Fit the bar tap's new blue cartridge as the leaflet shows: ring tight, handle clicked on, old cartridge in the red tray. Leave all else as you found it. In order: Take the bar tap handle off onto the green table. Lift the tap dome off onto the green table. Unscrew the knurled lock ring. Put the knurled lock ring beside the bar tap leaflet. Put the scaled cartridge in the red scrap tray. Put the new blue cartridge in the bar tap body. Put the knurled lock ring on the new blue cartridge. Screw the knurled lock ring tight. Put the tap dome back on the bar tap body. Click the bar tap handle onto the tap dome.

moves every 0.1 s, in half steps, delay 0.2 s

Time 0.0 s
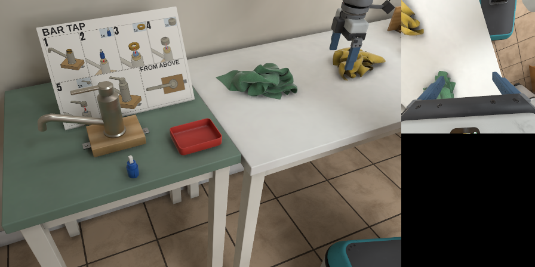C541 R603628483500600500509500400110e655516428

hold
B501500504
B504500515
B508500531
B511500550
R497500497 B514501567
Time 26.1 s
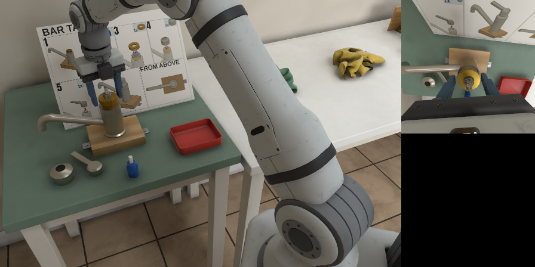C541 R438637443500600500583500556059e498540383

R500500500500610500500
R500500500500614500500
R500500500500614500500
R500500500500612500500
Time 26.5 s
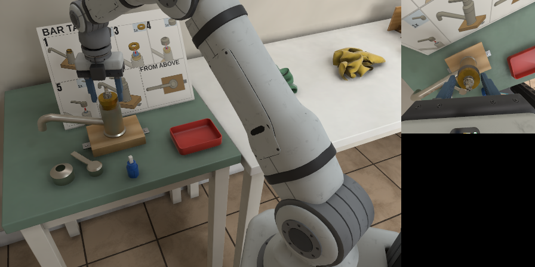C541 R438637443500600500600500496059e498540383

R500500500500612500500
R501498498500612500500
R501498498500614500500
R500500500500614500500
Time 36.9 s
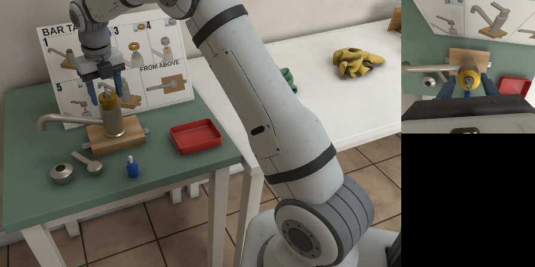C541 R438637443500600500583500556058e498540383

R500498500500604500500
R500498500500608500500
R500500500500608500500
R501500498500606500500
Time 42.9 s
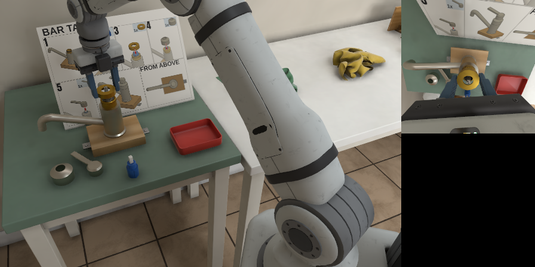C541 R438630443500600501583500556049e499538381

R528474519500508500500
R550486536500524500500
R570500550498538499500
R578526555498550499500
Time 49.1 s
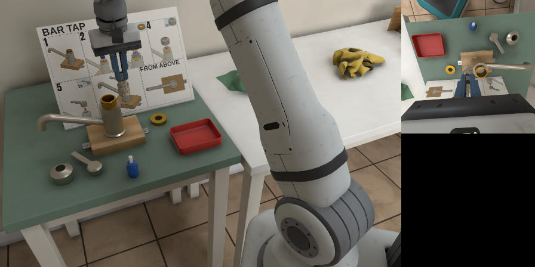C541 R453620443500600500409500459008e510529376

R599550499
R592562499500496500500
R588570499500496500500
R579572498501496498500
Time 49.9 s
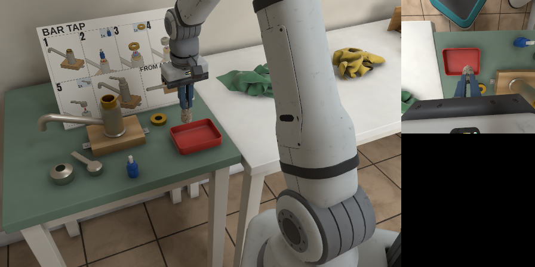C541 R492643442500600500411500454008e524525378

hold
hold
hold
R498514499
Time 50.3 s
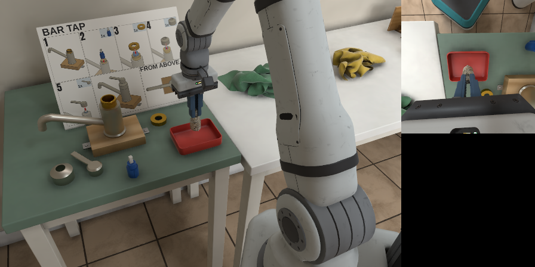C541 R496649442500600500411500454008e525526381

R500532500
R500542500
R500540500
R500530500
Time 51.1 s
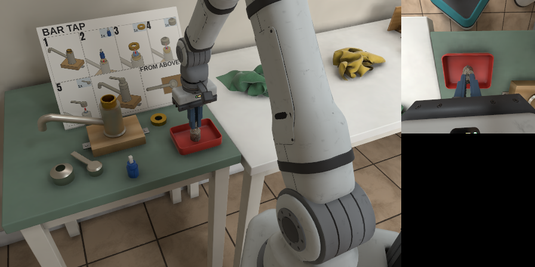C541 R496659442500600500411500454009e522530386

R500500500
hold
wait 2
R500482500
R500466500
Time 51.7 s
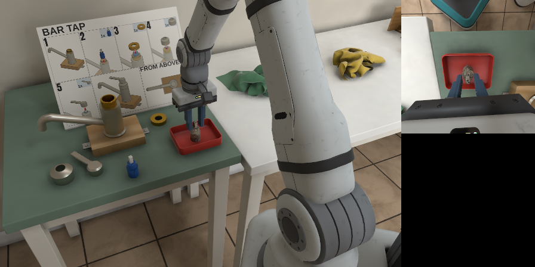C541 R496659442500600500411500454026e522531386

R498466496
R491474492500500500506
R476482482
R459486468500498500500
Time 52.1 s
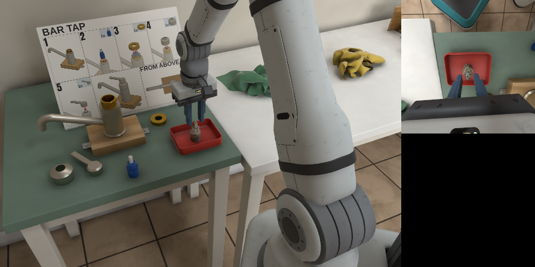C541 R496654442500600500411500454026e524528383

R441490451500494500500
R431490441500492500500
R425490435499492502500
R422490433499494502500
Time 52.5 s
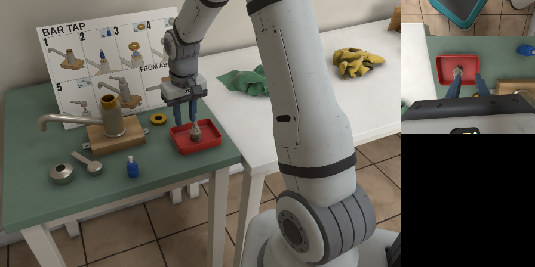C541 R488651435500600500412501452032e521526378

R422492433500494500500
R421492435500492500500
R428492439499492502500
R438494446499494502500
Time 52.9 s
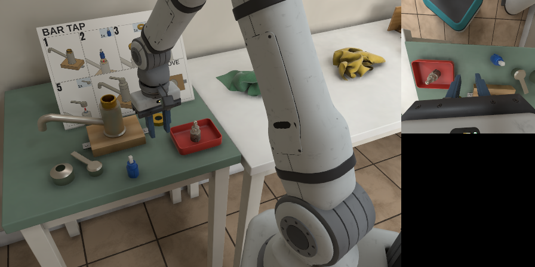C541 R472649421501600501415501448032e514525371

R452496460
R466496472
R483498486
hold
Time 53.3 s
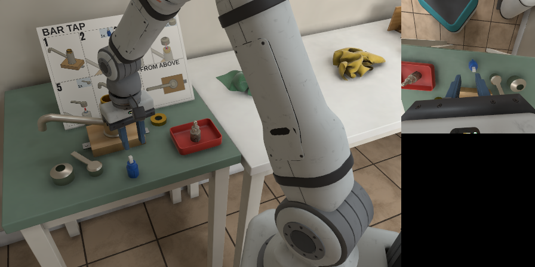C541 R458648410500600501417501444032e509525366

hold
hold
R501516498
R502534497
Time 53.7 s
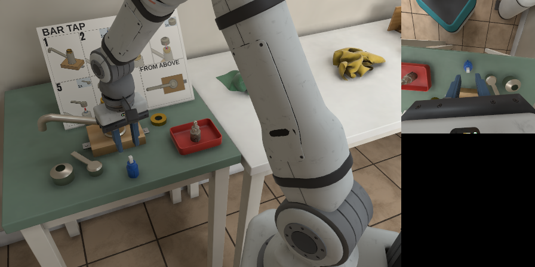C541 R456647408500600501417500444032e508525365

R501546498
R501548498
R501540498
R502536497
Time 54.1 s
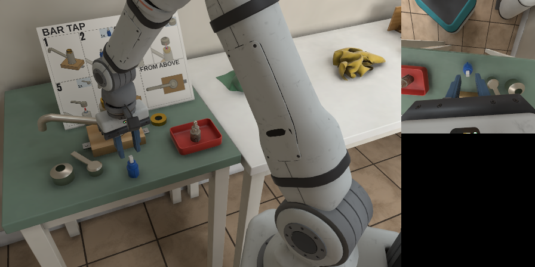C541 R456654408500600500417500444032e505527367

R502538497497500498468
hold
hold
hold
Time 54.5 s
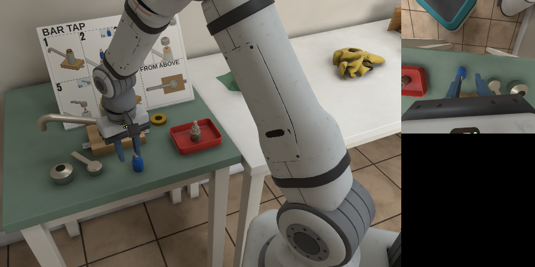C541 R456656408500600503417502444032e504528368

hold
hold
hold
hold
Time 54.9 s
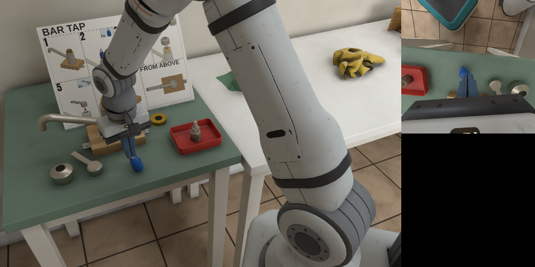C541 R456655408501600504417503444000e504528368

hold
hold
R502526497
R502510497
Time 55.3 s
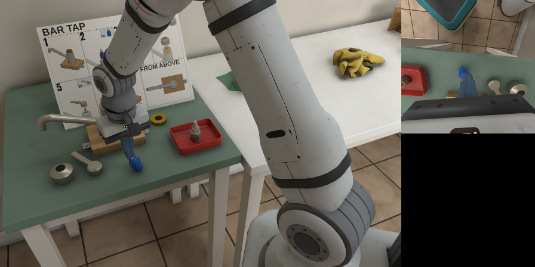C541 R456655408500600503417501444000e504528368

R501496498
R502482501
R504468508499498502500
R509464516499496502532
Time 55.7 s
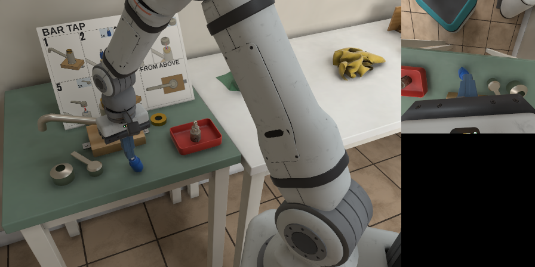C541 R456655408501600501417501444000e505528367

R512472522
R512482525498496499500
R508494517
R503500507
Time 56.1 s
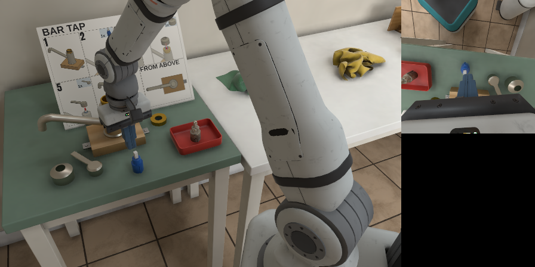C541 R458648411500600500418500443004e508525366

hold
hold
hold
R500500500
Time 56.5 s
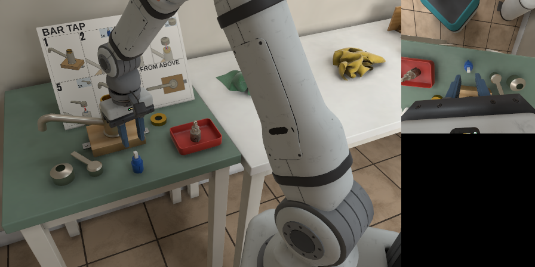C541 R459648413500600500419500441032e509525367

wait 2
R499518497
R502538494502498501500
R501546496
R499542497
R501538498
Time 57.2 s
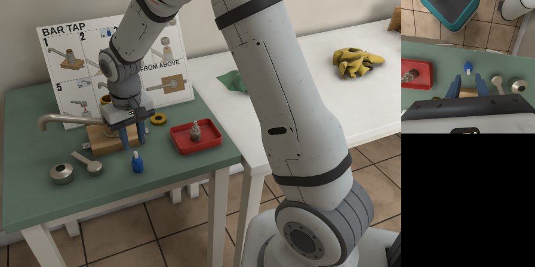C541 R459651412500600500419500441032e507526368

R500532500
R500518500
hold
hold
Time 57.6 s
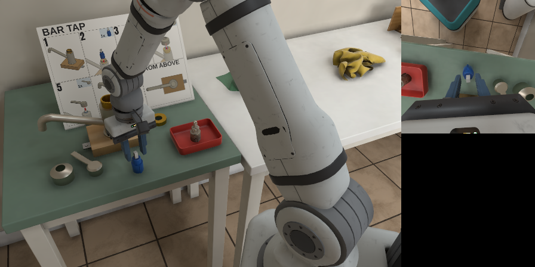C541 R459659412500600500419500441032e504530372

R500500500500500500468
hold
hold
hold
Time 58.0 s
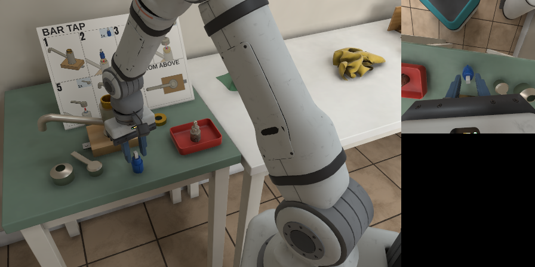C541 R459660412500600500419500441031e503530372

hold
hold
hold
hold
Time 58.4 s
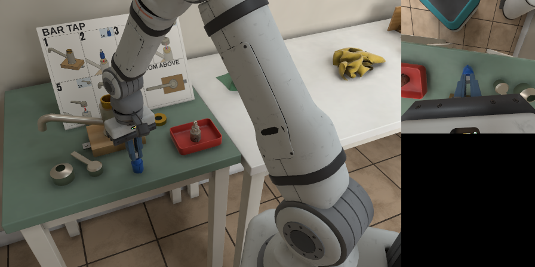C541 R459660412500600500419500441008e503530372

R500480500
R499456502
R497428505500504500500
R495412511500508500500
R488402521500512500500
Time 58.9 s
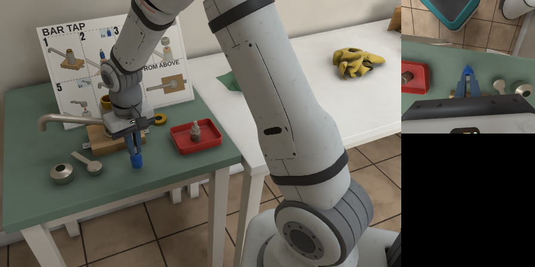C541 R459654412500600500419500441008e505528370

R480400530500514500500
R471406543498514499500
R463416555498514499500
R454432568500514500500
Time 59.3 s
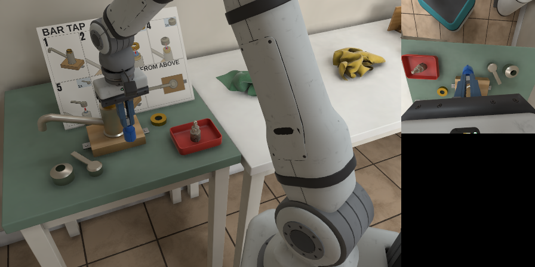C541 R455633417500600501414500448008e512523365

R450448575500512500500
R447472578500512500500
R450492575502510501500
R461506558502506501500
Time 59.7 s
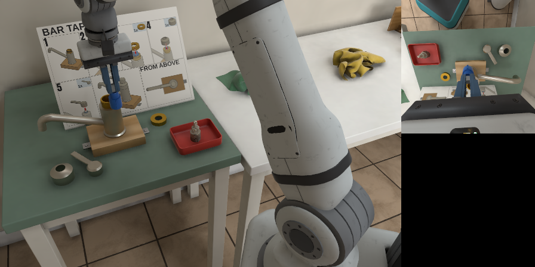C541 R446620432500600500410500457008e509527370

R474510538
R487506520
hold
hold
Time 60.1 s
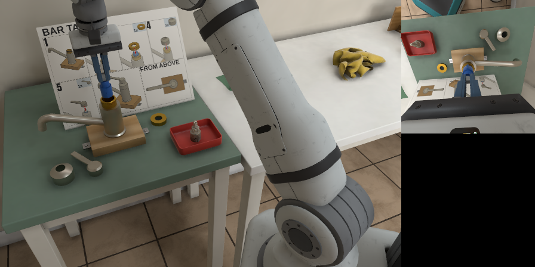C541 R438621443500600500408500461008e501535379

hold
hold
R502512501500502500500
R502522501
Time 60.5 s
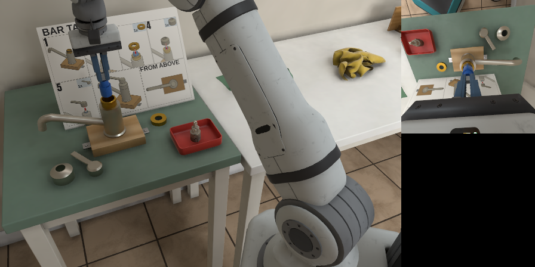C541 R438621443500600500408500460008e501536379

R502524501
R500520500
R500512500
hold
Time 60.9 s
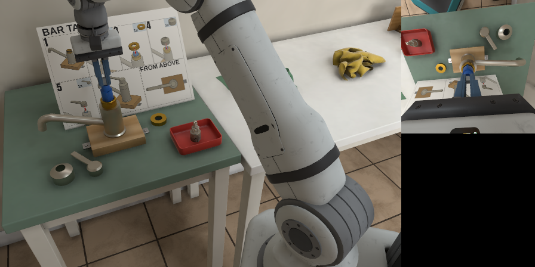C541 R438625443500600500408500461008e500537380

hold
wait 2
R500510500
R500522500
R500528500
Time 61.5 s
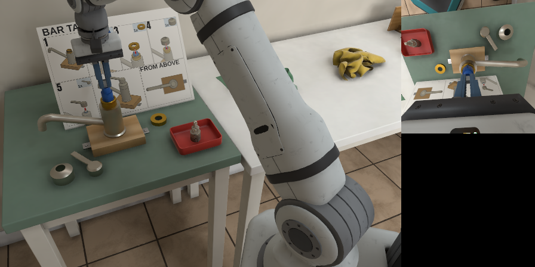C541 R438626443500600500408500461008e500537381

R500524500500500500518
hold
hold
R503500499
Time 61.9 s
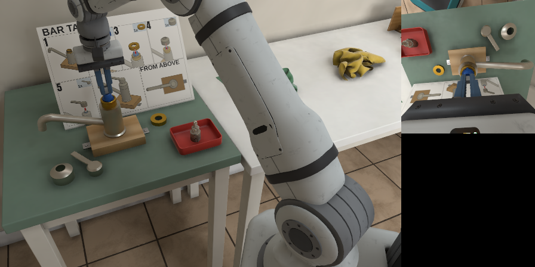C541 R438631443500600500408500461011e499539381

hold
hold
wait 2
R500480500
R500464500
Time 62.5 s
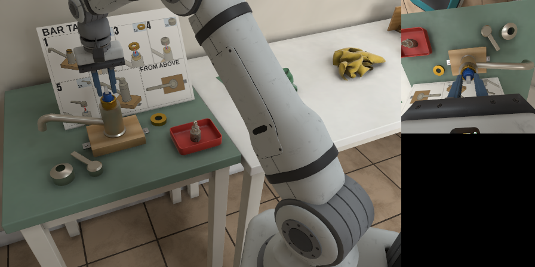C541 R438632443500600500408500461026e499538382

R505460503
R512468508500494500540
R525470520500478500540
R539472529500462500540
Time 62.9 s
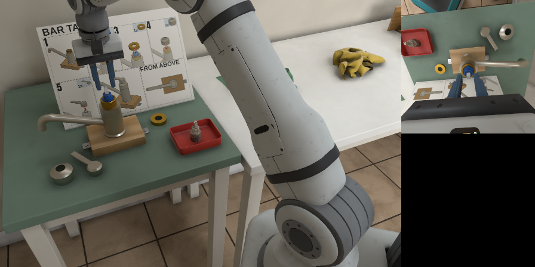C541 R439626443500600500408500461026e500537381

R547478534500448500540
R547488534500438500532
R547500534500432500500
R547510534501432498500
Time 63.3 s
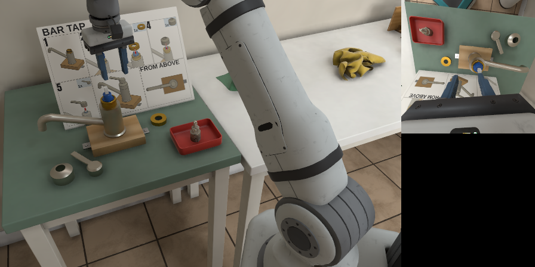C541 R446620449500600500421500439049e505535382

R545522533501432498500
R543530529500432500500
R536540525500432500500
R532544524500432500500
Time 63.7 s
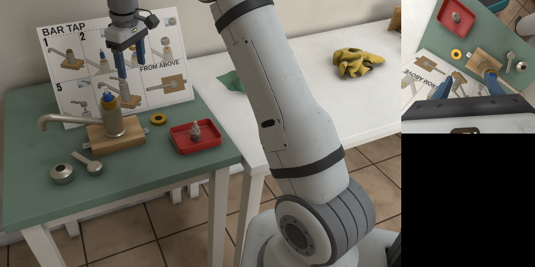C541 R456622456500600500459500409072e509535385

R525550520501432498500
R523554516501432498500
R518554512500432500500
R515556510500432500500
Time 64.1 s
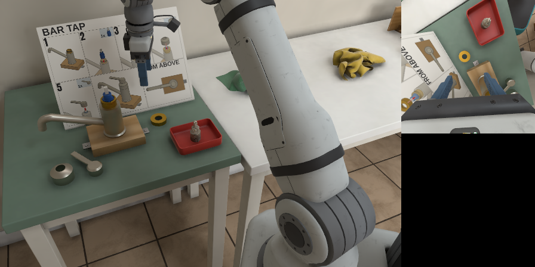C541 R463632461500600500508500400072e510538389

R512558508502432501500
R510558507502432501500
R507558504500436500500
R505560503500442500500
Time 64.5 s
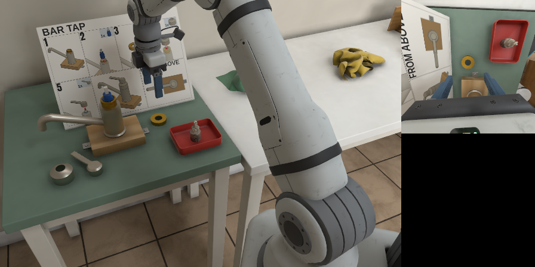C541 R466644463500600500556500417072e510542393

R503554502500460500500
R502542501500480500500
R500524500
R500508500502498501500
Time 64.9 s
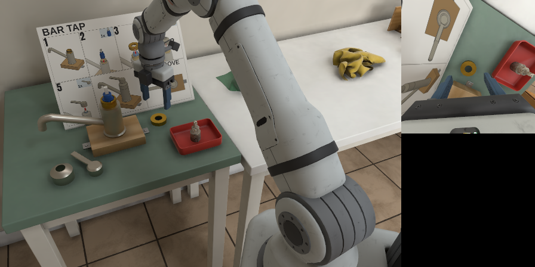C541 R467656464500600500584500446072e508547398

hold
hold
R500516500
R500532500
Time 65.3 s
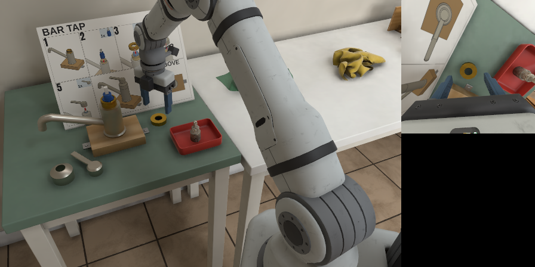C541 R467659464500600500586500449072e507548399

R501544498
R501546498
R501540498
R500530500
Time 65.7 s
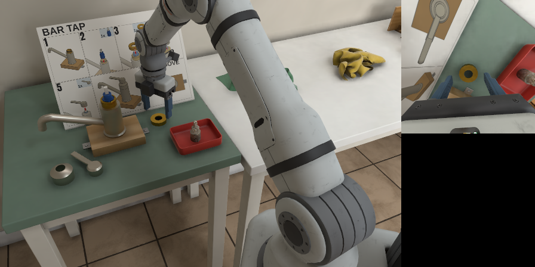C541 R467665464500600500586500448072e506551400

R500516500
hold
hold
R500498500500500500464
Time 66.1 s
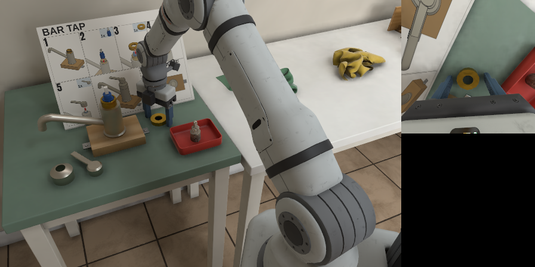C541 R467672464500600500586500448072e505554402

hold
hold
hold
hold
hold
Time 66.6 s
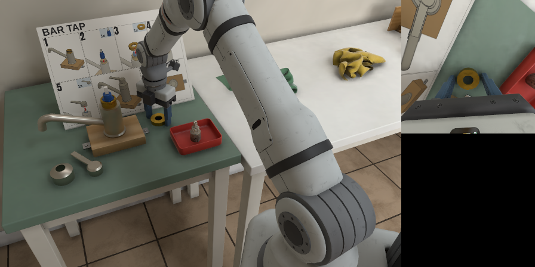C541 R467672464500600500586500448057e505554402

hold
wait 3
R500482500
R500460500500496500500
R498432499500484500500
